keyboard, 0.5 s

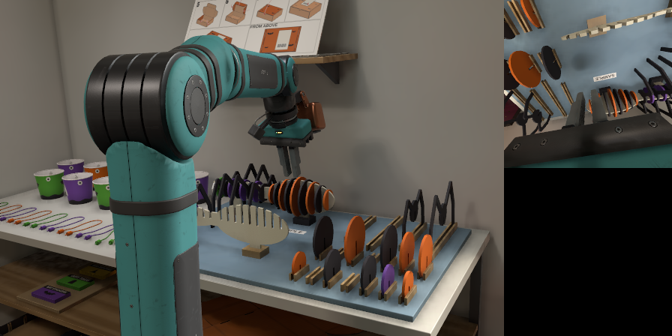R 75 282 1183, 13 97 22, -84 -1 54, 13. Camera 475, -1 22 97, 100 6 0

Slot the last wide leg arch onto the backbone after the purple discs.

> d115 f7 s18
